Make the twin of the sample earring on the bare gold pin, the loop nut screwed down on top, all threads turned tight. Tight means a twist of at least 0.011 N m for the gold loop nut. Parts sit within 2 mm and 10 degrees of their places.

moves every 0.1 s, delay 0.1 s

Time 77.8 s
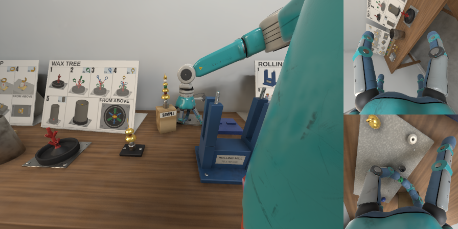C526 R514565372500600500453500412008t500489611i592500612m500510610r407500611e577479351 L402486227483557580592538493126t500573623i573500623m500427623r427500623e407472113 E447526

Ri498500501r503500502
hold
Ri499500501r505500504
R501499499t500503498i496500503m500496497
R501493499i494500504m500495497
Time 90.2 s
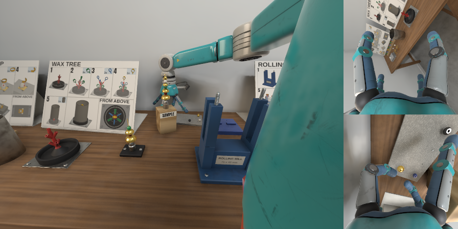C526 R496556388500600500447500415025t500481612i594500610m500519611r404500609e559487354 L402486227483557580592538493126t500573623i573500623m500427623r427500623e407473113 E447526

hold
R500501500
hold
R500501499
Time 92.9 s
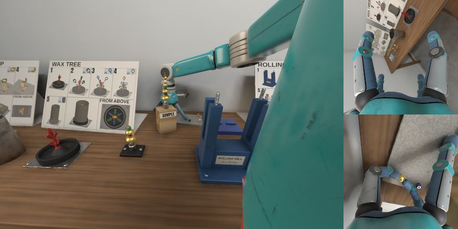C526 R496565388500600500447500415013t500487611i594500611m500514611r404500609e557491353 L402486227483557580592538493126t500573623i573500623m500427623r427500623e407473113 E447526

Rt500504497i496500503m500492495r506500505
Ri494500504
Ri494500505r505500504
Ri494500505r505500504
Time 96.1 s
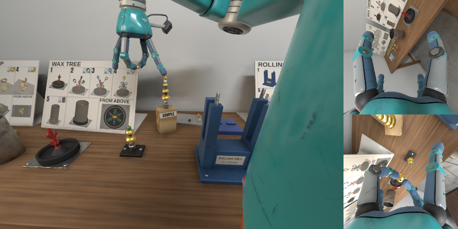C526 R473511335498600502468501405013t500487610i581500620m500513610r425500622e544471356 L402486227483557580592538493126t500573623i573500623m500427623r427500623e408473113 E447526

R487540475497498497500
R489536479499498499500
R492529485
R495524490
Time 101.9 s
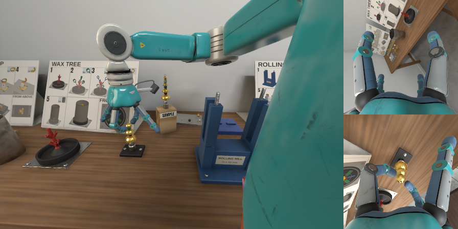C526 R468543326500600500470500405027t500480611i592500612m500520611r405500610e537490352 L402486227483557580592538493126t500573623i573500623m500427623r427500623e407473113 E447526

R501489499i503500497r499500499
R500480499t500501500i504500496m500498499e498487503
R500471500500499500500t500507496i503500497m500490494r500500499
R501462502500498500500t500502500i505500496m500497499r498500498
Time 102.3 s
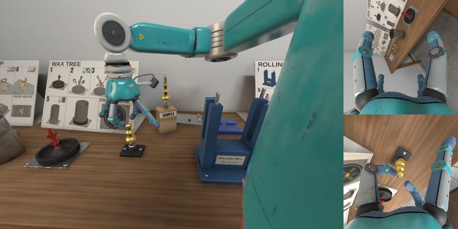C526 R468536326500600500471500404023t500481610i592500612m500518610r406500610e536485353 L402486227483557580592538493126t500573623i573500623m500427623r427500623e407473113 E447526

R504454506500497500500t500507496i503500498m500489494r500500499
R508450513501495501500t500500502i504500496m500501503r497500497
R512451522502494503500t500502499i502500498m500496499r498500498
R517455530504493505500t500498503i502500498m500504504r496500496
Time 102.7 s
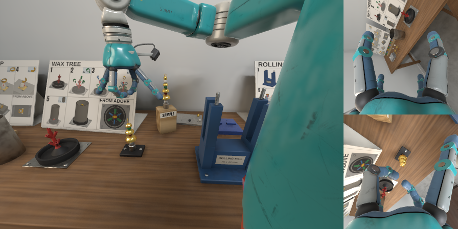C526 R471516332498600502477501403014t500485609i594500610m500513609r408500612e541474356 L402486227483557580592538493126t500573623i573500623m500427623r427500623e408473113 E447526

R521461535507492507500r497500497
R525466538511491508500
R529471539513491508500
R532476539515491506500
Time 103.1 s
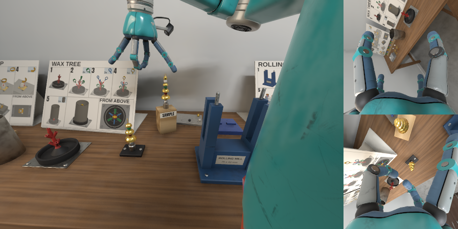C526 R481501348486598514488513401018t500484611i596500609m500515611r408500612e559464356 L402486227483557580592538493126t500573623i573500623m500427623r427500623e408473113 E447526

R535480539516491505500
R538485537516492502500
R541489535516492499500
R544496531512491495500
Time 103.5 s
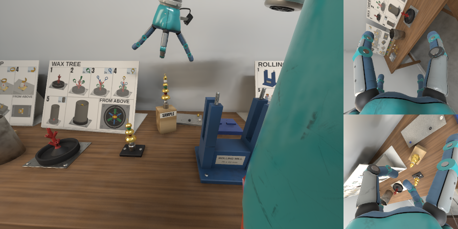C526 R499495367479591536502537407018t500484611i596500609m500516611r408500613e580453348 L402486227483557580592538493126t500573623i573500623m500427623r427500623e407473113 E447526

R547503528506491492500
R547513522500492489500
R545524516494492488500
R540534509490491489500
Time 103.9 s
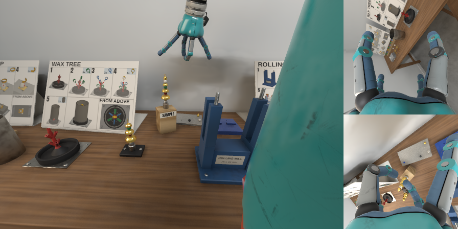C526 R518503376489595531519532407018t500484611i596500609m500516611r408500613e592442338 L402486227483557580592538493126t500573623i573500623m500427623r427500623e407473113 E447526

R533542504487491490500
R525548500486491492500
R519552498486491494500
R514553497487491495500
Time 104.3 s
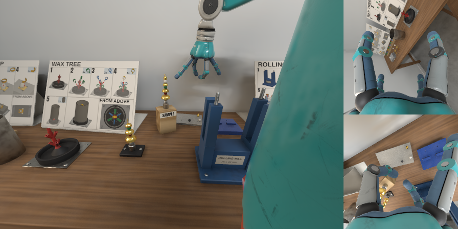C526 R528522375497599513533513406018t500484611i596500609m500516611r408500613e592445339 L402486227483557580592538493126t500573623i573500623m500427623r427500623e407473113 E447526

R510554496489492496500
R506552496492493498500
R505549497496494499500
R503541498499496500500
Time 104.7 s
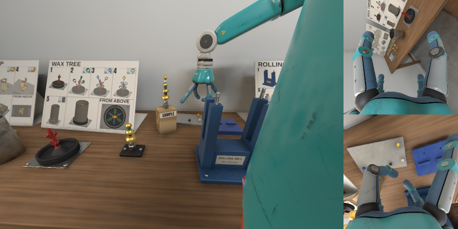C526 R531544374500600500543500410018t500484611i596500609m500516611r408500613e589457344 L402486227483557580592538493126t500573623i573500623m500427623r427500623e407473113 E447526

R502533498500497500500
R501523499
R500514500501499500500e496506503
R500506500
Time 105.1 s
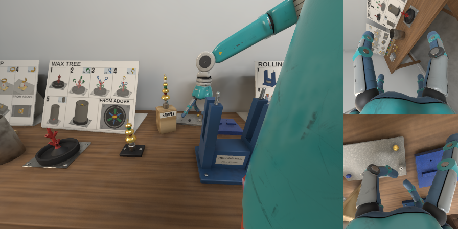C526 R532556373500600500546500411018t500484611i596500609m500516611r408500613e587463346 L402486227483557580592538493126t500573623i573500623m500427623r427500623e407473113 E447526

R500502500
hold
R501501500
hold
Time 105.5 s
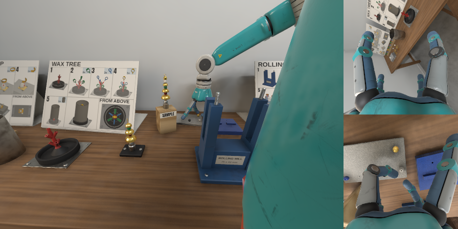C526 R531557373500600500546500411018t500484611i596500609m500516611r408500613e587464347 L402486227483557580592538493126t500573623i573500623m500427623r427500623e407473113 E447526

hold
R500499500
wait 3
R501503500500499500500
R502508500
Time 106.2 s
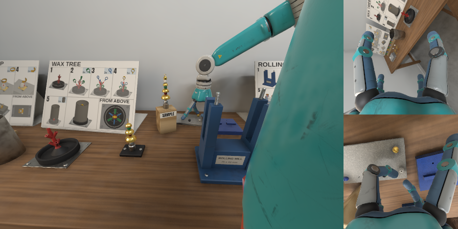C526 R532558373500600500547500412018t500484611i596500609m500516611r408500613e587464347 L402486227483557580592538493126t500573623i573500623m500427623r427500623e407473113 E447526

R502512501500499500500
R502511501
R501509501500499500500
R501508500
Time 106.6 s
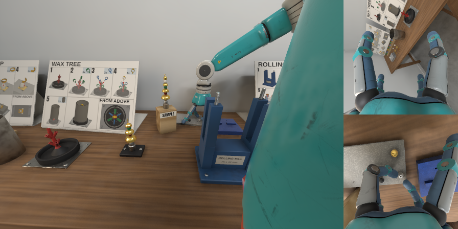C526 R532563374500600500548500412018t500484611i596500609m500516611r408500613e586467347 L402486227483557580592538493126t500573623i573500623m500427623r427500623e407473113 E447526

R500506500
R500504500
hold
R501500499
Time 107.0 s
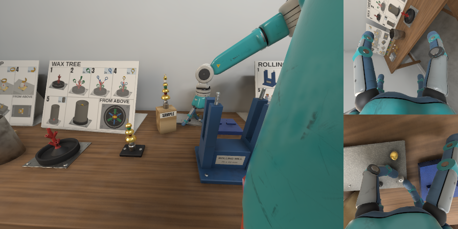C526 R532565374500600500548500412018t500484611i596500609m500516611r408500613e586469348 L402486227483557580592538493126t500573623i573500623m500427623r427500623e407473113 E447526

Rt500504500m500496500r495500496
Rt500505500m500495500
Rt500505500
Rt500505500m500495500
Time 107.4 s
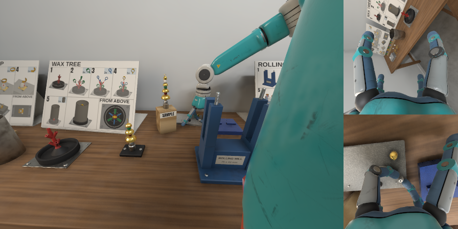C526 R532565374500600500548500412010t500489611i596500609m500512611r405500609e586469348 L402486227483557580592538493126t500573623i573500623m500427623r427500623e407473113 E447526

Rt500501500m500499500
Rt500501498i499500501m500497497r501500500
Rt500501498i495500504m500496497r503500502
Rt500503498m500495497r504500503
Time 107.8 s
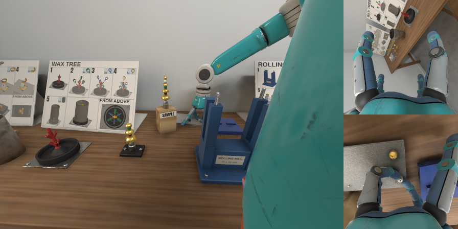C526 R532565374500600500548500412009t500489611i595500610m500511610r406500611e586469348 L402486227483557580592538493126t500573623i573500623m500427623r427500623e407473113 E447526

R500499500i495500504m500497499r502500502
Ri495500504
Ri495500503r499500499
R500498500i496500503
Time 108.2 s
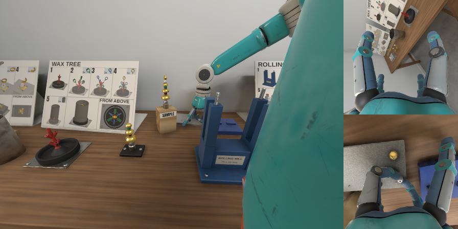C526 R532565374500600500548500412008t500490611i588500615m500511611r410500614e586469348 L402486227483557580592538493126t500573623i573500623m500427623r427500623e407473113 E447526

R500493500
R500485500t500502499r501500501
R500476500500501500500m500496498r503500502
R500468500500502500500
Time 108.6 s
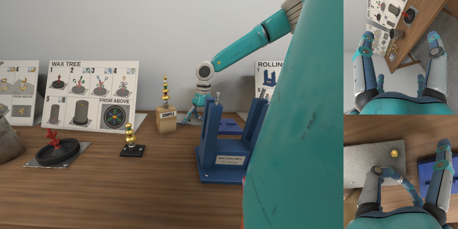C526 R532558374500600500547500412008t500489611i587500616m500511611r411500615e587465347 L402486227483557580592538493126t500573623i573500623m500427623r427500623e407473113 E447526

R499459501500504500500r501500500
R499453502501505500500r501500500
R498448503503506501500
R496446503506507502500
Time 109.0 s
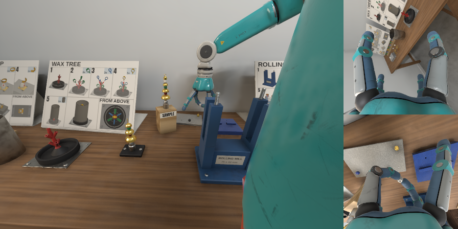C526 R531541375500600503541503409008t500489611i586500616m500511611r413500615e590454343 L402486227483557580592538493126t500573623i573500623m500427623r427500623e407473113 E447526

R494446503509508503500
R491446503512508504500
R487447502513509505500
R482450499513509506500
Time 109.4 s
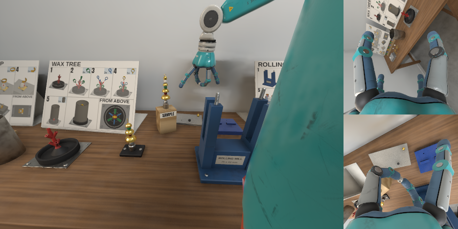C526 R528518377495598519529520406008t500489611i586500616m500511611r413500615e593443337 L402486227483557580592538493126t500573623i573500623m500427623r427500623e407473113 E447526

R476453495513509508500
R470458490512509510500
R465466483507509510500
R461475477503509510500
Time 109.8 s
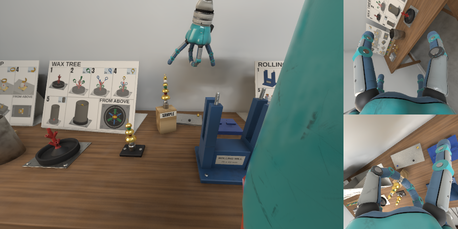C526 R515500373486592536512538408008t500489611i586500616m500511611r413500615e593441337 L402486226483557580592538493126t500573623i573500623m500427623r427500623e407473113 E447526

R459485473496509509500
R459493468490509506500e468529529
R461501465486509503500e459531529
R463507463485509500500e453531526
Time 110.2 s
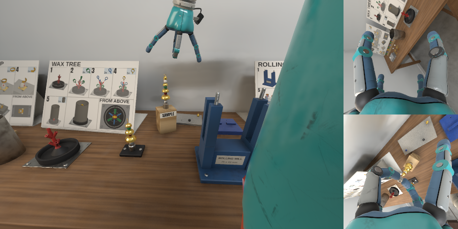C526 R497497359482594528497528404008t500489611i586500616m500511611r413500615e579453349 L402486227483557580592538493126t500573623i573500623m500427623r427500623e407473113 E447526

R467514463484509497500e452530521
R469518463485509495500e451528516
R470523463486509493500e449526511
R472528464489508493500
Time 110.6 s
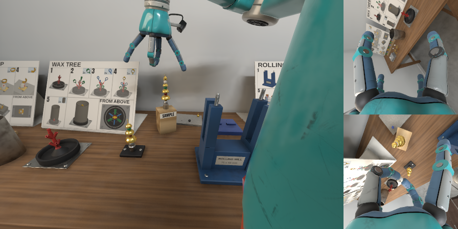C526 R484505343492599509485507401008t500489611i586500616m500511611r413500615e558466356 L402487227483557580592538493126t500573623i573500623m500427623r427500623e408473113 E447526

R474532466492508494500
R475534470494508495500
R478534476497506497500
R481532482499505499500
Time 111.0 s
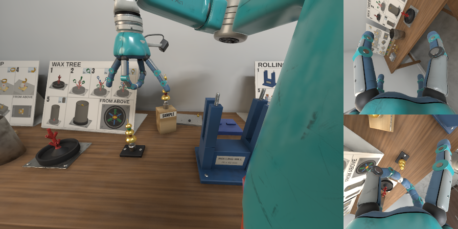C526 R473519330500600500475500403008t500489611i586500616m500511611r413500615e541477355 L402486227483557580592538493126t500573623i573500623m500427623r427500623e408473113 E447526

R486527488500504500500
R490522493
R495515497500501501500
R498508499
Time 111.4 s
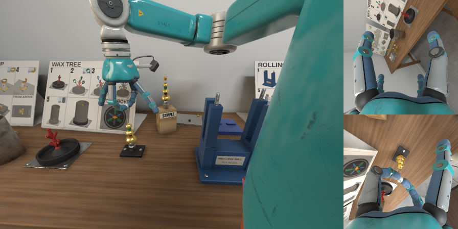C526 R468530326500600500471500404008t500489611i586500616m500511611r413500615e536483354 L402486227483557580592538493126t500573623i573500623m500427623r427500623e408473113 E447526

R500503499500501500500
hold
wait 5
R500500500
R500502500
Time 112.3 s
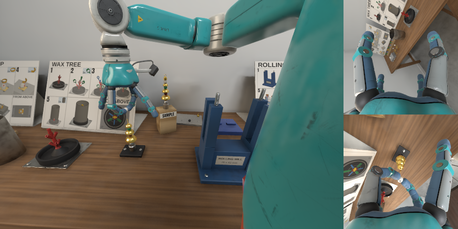C526 R468531326500600500470500405008t500489611i586500616m500511611r413500615e536483354 L402486227483557580592538493126t500573623i573500623m500427623r427500623e408473113 E447526

R500504499
R501505499
R501505499
R501505499
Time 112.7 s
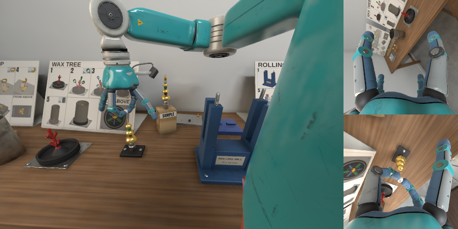C526 R468533326500600500470500405008t500489611i586500616m500511611r413500615e536485353 L402486227483557580592538493126t500573623i573500623m500427623r427500623e408473113 E447526

R500504499
R500504500
R500504500
R501503500
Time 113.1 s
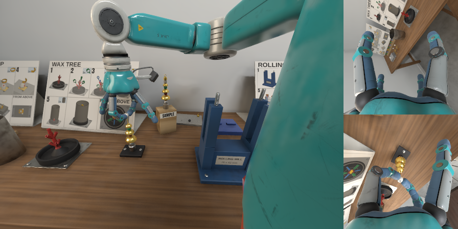C526 R468536326500600500470500405008t500489611i586500616m500511611r413500615e536486353 L402486227483557580592538493126t500573623i573500623m500427623r427500623e408473113 E447526

R501502499
R501501500
R500501500
R500502500
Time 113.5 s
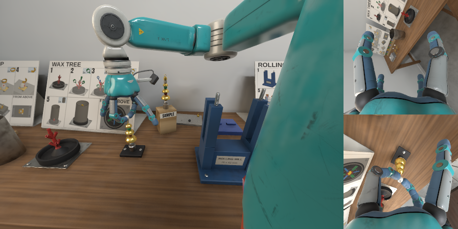C526 R468537326500600500470500405008t500489611i586500616m500511611r413500615e536486353 L402486227483557580592538493126t500573623i573500623m500427623r427500623e408473113 E447526

R501503499
R501504500
R501504500
R500505500
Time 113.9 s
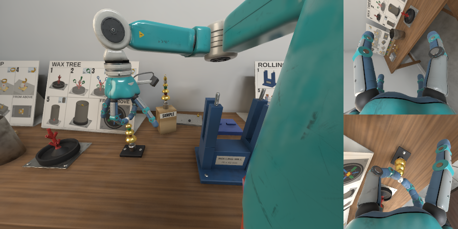C526 R468539326500600500470500405008t500490611i586500616m500511611r413500615e537487353 L402486227483557580592538493126t500573623i573500623m500427623r427500623e408473113 E447526

R500504500
R500503500
R500502500
R501502500
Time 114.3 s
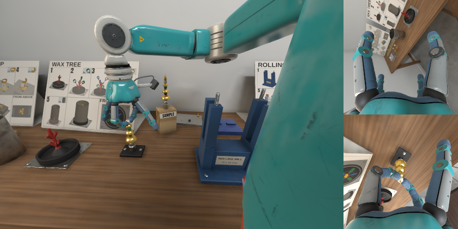C526 R468541326500600500470500405008t500490611i586500616m500511611r413500615e537488353 L402486227483557580592538493126t500573623i573500623m500427623r427500623e408473113 E447526

hold
R500499500
hold
Ri499500500r501500501
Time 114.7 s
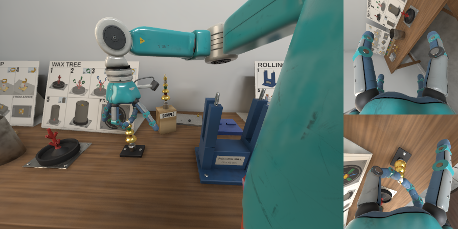C526 R468541326500600500470500405007t500490611i586500616m500511611r413500615e537489353 L402486227483557580592538493126t500573623i573500623m500427623r427500623e407473113 E447526

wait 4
Rt500498503i499500501m500501502r502500501
Rt500485510i496500503m500517512r505500503
Rt500461516i491500505m500538517r509500505
Rt500447511i489500506m500551511r511500506
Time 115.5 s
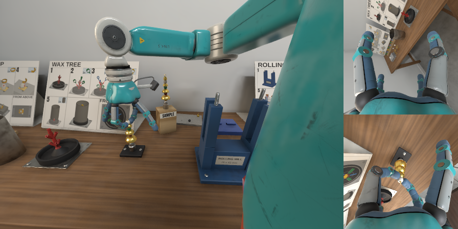C526 R468541326500600500470500405021t500482617i584500618m500517617r417500618e537489353 L402486227483557580592538493126t500573623i573500623m500427623r427500623e407473113 E447526

Rt500456504i490500505m500547502r509500505
Rt500473497m500531496r506500503
Rt500486496m500517496
hold
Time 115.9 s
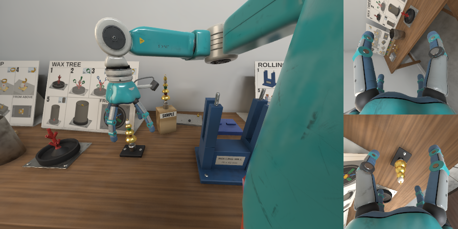C526 R468541326500600500470500405122t500432625i574500623m500568625r426500623e537489353 L402486227483557580592538493126t500573623i573500623m500427623r427500623e408473113 E447526

R501498499t500498499i498500500m500501499r503500500
R501494499t500512500i490500500m500490500r511500500
R501487500t500514500i488500500m500488500r512500500
R500478500500499500500i489500500m500489500r511500500
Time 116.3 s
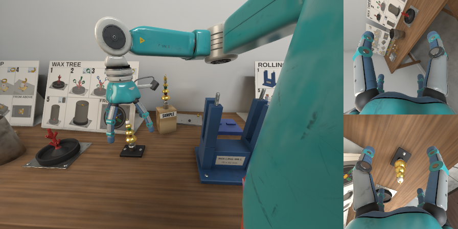C526 R468540326500600500470500405119t500434624i567500624m500566624r433500624e537487353 L402486227483557580592538493126t500573623i573500623m500427623r427500623e408473113 E447526

R501470500t500507499i490500499m500490499r510500499
R506465504500494500500t500505500i489500500m500489500r511500500
R512462509500487500500t500504500i489500500m500489500r511500500
R517463512500483501500t500505500i488500500m500488500r512500500
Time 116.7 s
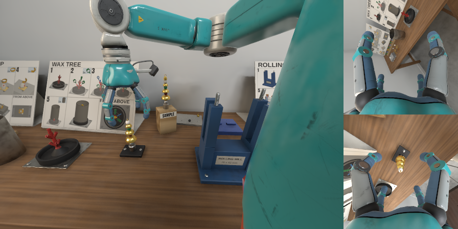C526 R470527327500600500476500403095t500445623i554500623m500553623r446500623e538480355 L402486227483557580592538493126t500573623i573500623m500427623r427500623e408473113 E447526

R518466514501482501500t500506500i489500500m500488500r511500500
R518470515502481502500t500507500i489500500m500488500r512500500
R517473515502481502500t500508500i488500500m500488500r512500500
R517476514503481502500t500509500i488500500m500488500r512500500
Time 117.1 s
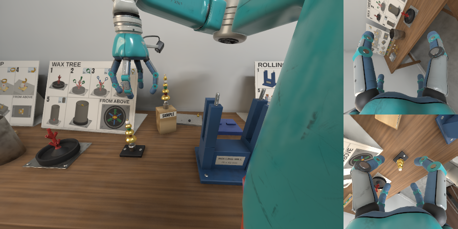C526 R478512334497600502507502400072t500453623i540500623m500539623r461500623e548472356 L401486227483557580592538493126t500573623i573500623m500427623r427500623e407473113 E447526

R516478514505482503500t500508500i488500500m500488500r512500500
R515480514506482503500t500512500i487500500m500487500r513500500
R515482514506482503500t500512500i487500500m500487500r513500500
R515484515506482503500t500512500i489500500m500494500r508500500
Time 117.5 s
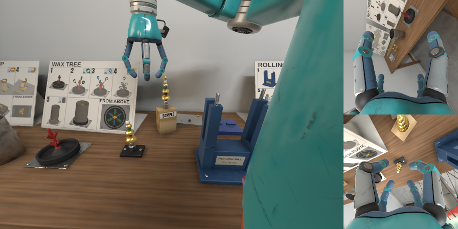C526 R483505340493599507530509405050t500463623i528500624m500527624r472500624e558466356 L402486227483557580592538493126t500573623i573500623m500427623r427500623e408473113 E447526

R515485515507483502500t500512500i494500500m500494500r506500500
R515486515508483501500t500512500i496500500r504500500
R514487515509482501500t500504499i492500497m500490497r509500497
R514488515509483501500t500500499i498500500m500498500r502500500
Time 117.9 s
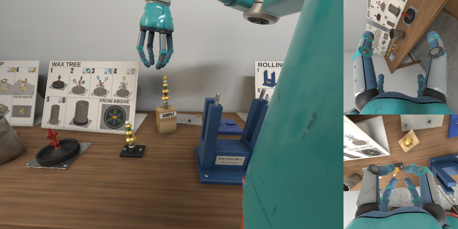C526 R490498348486598516556521420027t500478623i519500623m500519623r481500623e568460354 L401486227483557580592538493126t500573623i573500623m500427623r427500623e407473113 E447526

R515489515509483500500t500504499i494500498m500495498r506500498
R515491515509483499500t500513496i486500493m500487493r514500493
R515493515509483498500t500520492i477500486m500477486r523500486
R515494515509484497500t500500501i505500502m500505502r495500502
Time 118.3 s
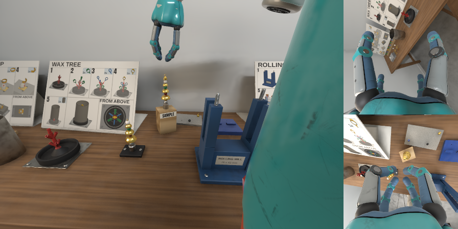C526 R495495354482595524572529437012t500484621i510500620m500510620r490500620e577455350 L402486227483557580592538493126t500573623i573500623m500427623r427500623e407473113 E447526

R515495516509484496500
R515497516509484495500
R515499516509483495500
R516500515508483494500
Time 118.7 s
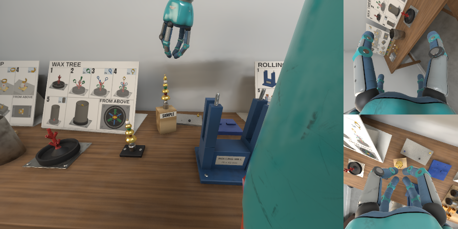C526 R502494361481593532586531460022t500482623i517500623m500517623r483500623e585449345 L402486227483557580592538493126t500573623i573500623m500427623r427500623e407473113 E447526

R516501515507484493500
R515503516505484492500i501500500
R515505516504484491500
R515506515502483491500
